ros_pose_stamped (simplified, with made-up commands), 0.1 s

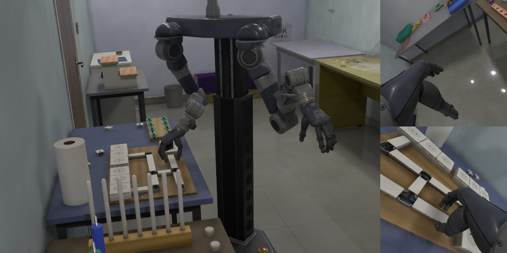R 285 -73 43, 0 0 -100, 70 -71 0, 35, tips 15 21 124, 24 71 126, 7 70 125, -10 41 59, -22 40 54. L 267 539 215, 0 0 -100, -50 -87 0, 96, tips 15 12 123, 21 -106 124, 4 -106 125, -13 -107 122, -28 -104 102. Base. Camera 1607 1015 772, -76 -56 -33, -58 81 -6
right_pose: {position: {x: 0.2850, y: -0.0733, z: 0.0432}, orientation: {x: 0.925, y: 0.379, z: -0.001, w: 0.002}}
right_gripper: {position: 0.0350}
right_thumb: {thumb_x: 0.0150, thumb_y: 0.0208, thumb_z: 0.1244}
right_index: {index_x: 0.0243, index_y: 0.0713, index_z: 0.1258}
right_middle: {middle_x: 0.0067, middle_y: 0.0705, middle_z: 0.1252}
right_ring: {ring_x: -0.0102, ring_y: 0.0406, ring_z: 0.0592}
right_little: {little_x: -0.0221, little_y: 0.0404, little_z: 0.0535}
left_pose: {position: {x: 0.2674, y: 0.5385, z: 0.2152}, orientation: {x: -0.967, y: 0.256, z: 0.000, w: 0.001}}
left_gripper: {position: 0.0960}
left_thumb: {thumb_x: 0.0151, thumb_y: 0.0121, thumb_z: 0.1231}
left_index: {index_x: 0.0211, index_y: -0.1057, index_z: 0.1242}
left_middle: {middle_x: 0.0040, middle_y: -0.1062, middle_z: 0.1253}
left_ring: {ring_x: -0.0125, ring_y: -0.1069, ring_z: 0.1215}
left_little: {little_x: -0.0281, little_y: -0.1044, little_z: 0.1022}
base: {forward: 0.0000, left: 0.0000, turn_left: 0.000}

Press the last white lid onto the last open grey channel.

right_pose: {position: {x: 0.2815, y: -0.0700, z: 0.0482}, orientation: {x: 0.925, y: 0.379, z: -0.002, w: 0.002}}
right_gripper: {position: 0.0341}
right_thumb: {thumb_x: 0.0149, thumb_y: 0.0217, thumb_z: 0.1239}
right_index: {index_x: 0.0243, index_y: 0.0718, index_z: 0.1258}
right_middle: {middle_x: 0.0066, middle_y: 0.0703, middle_z: 0.1251}
right_ring: {ring_x: -0.0102, ring_y: 0.0406, ring_z: 0.0625}
right_little: {little_x: -0.0210, little_y: 0.0393, little_z: 0.0567}
left_pose: {position: {x: 0.2673, y: 0.5386, z: 0.2152}, orientation: {x: -0.967, y: 0.256, z: 0.000, w: 0.001}}
base: {forward: 0.0000, left: 0.0001, turn_left: 0.000}
